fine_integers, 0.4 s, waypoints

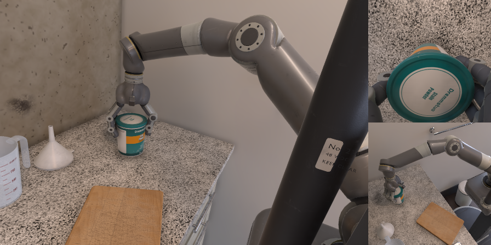R 336 657 93, -1 0 -100, -50 87 0, 93, tips 0 -58 176, 30 50 178, 0 58 178, -30 49 178. Camera -310 212 494, 85 33 -41, 41 -90 13
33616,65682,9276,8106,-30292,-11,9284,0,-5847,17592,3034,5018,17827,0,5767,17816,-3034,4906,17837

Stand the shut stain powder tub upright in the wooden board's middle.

27958,62267,14086,8118,-30327,-7,7784,0,-4446,17582,3034,4095,17797,0,4736,17803,-3034,3996,17803
